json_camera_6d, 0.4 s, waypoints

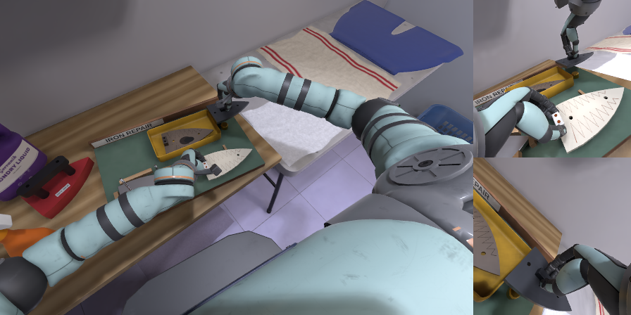R -35 -164 715, -3 51 86, -47 -77 44, 9, tips 14 27 105, 18 47 106, 3 49 105. L -93 23 649, 37 28 88, 46 77 -44, 20, tips 13 -21 104, 18 -54 105, 4 -54 105. Base. Camera 620, 3 -51 -86
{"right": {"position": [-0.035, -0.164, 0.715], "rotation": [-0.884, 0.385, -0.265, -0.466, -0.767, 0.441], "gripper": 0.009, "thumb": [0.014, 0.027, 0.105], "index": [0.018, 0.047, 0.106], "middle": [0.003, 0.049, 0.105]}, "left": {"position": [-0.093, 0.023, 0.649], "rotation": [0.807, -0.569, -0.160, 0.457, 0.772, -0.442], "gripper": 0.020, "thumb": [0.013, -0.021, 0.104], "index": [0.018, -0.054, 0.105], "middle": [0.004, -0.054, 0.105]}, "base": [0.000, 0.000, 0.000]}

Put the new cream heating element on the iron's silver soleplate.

{"right": {"position": [-0.035, -0.165, 0.713], "rotation": [-0.884, 0.386, -0.264, -0.467, -0.767, 0.440], "gripper": 0.000, "thumb": [0.015, 0.040, 0.101], "index": [0.017, 0.036, 0.102], "middle": [0.003, 0.046, 0.104]}, "left": {"position": [-0.093, 0.019, 0.641], "rotation": [0.792, -0.580, -0.193, 0.457, 0.771, -0.443], "gripper": 0.005, "thumb": [0.015, -0.044, 0.097], "index": [0.017, -0.039, 0.099], "middle": [0.004, -0.047, 0.102]}, "base": [0.000, 0.000, 0.000]}
